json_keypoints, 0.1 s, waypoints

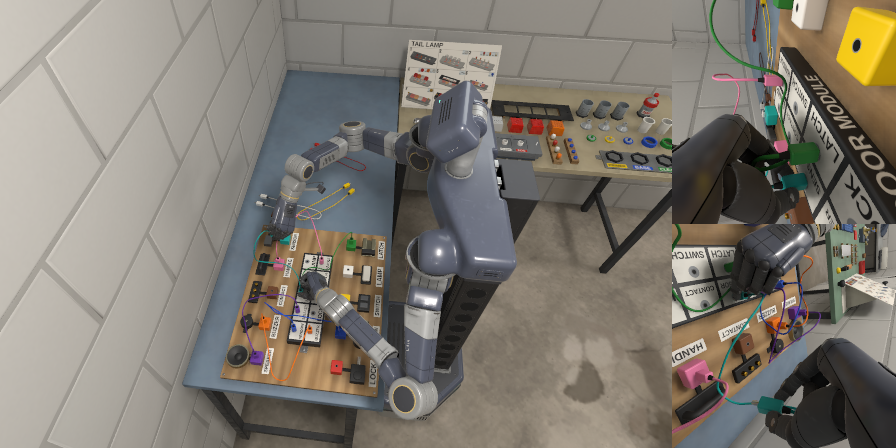R 537 -2 198, 59 4 -81, -30 94 -17, 3, tips 16 33 125, 16 58 126, 7 45 63, -10 43 56, -22 41 51. L 435 116 60, 72 -7 -69, 3 100 -6, 1, tips 13 -35 124, 16 -57 126, 7 -45 63, -10 -43 56, -22 -41 51. Base. Camera 244 777 1289, 7 -61 -79, -99 -12 0
{"right": {"points": [466.0, -6.6, 295.1, 540.0, -12.8, 200.1, 533.1, 8.7, 196.2], "thumb": [16.0, 33.3, 124.5], "index": [15.8, 57.7, 125.8], "middle": [6.8, 44.8, 63.0], "ring": [-9.9, 43.2, 55.9], "little": [-21.6, 41.5, 50.9]}, "left": {"points": [348.1, 124.1, 142.5, 435.0, 126.8, 59.2, 434.3, 105.5, 60.5], "thumb": [12.9, -34.6, 124.1], "index": [15.9, -57.0, 126.2], "middle": [6.5, -45.0, 62.6], "ring": [-9.9, -43.0, 55.9], "little": [-21.6, -41.4, 51.2]}, "base": [0.0, 0.0, 0.000]}

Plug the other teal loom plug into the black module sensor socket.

{"right": {"points": [466.5, -7.9, 295.5, 539.4, -11.6, 199.6, 533.3, 7.3, 196.4], "thumb": [16.1, 41.2, 122.3], "index": [16.9, 49.5, 123.3], "middle": [6.7, 44.8, 63.1], "ring": [-10.0, 43.5, 55.7], "little": [-21.0, 40.7, 51.6]}, "left": {"points": [347.2, 125.4, 142.7, 435.0, 128.0, 60.2, 434.0, 105.3, 61.6], "thumb": [15.3, -28.6, 124.1], "index": [15.3, -65.2, 125.3], "middle": [6.5, -44.0, 71.9], "ring": [-9.9, -39.8, 63.2], "little": [-21.7, -40.4, 56.3]}, "base": [-0.3, -0.5, 0.000]}
